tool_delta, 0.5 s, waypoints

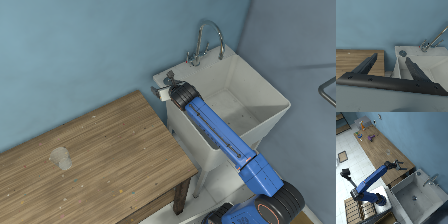R 1 982 824, -29 63 72, 93 -1 38, 105. Camera 1511, 2 82 57, 100 -2 0

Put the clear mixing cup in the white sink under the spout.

R450318510547498462500
